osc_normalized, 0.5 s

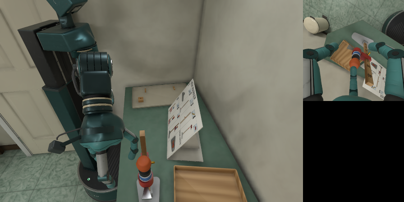R 457 -491 1142, 9 -10 -99, -31 94 -12, 79, tips 0 -48 152, 41 24 152, -41 24 153. Base. Camera 624 -687 1517, -23 76 -61, 96 26 -4

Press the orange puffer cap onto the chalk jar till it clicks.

[-0.097, -0.107, 0.024, 0.000, 0.000, 0.000, -0.22, 0.000, -0.007, 0.000, 0.006, 0.007, 0.000, -0.007, 0.001, 0.000, 0.000, 0.000, 0.000]
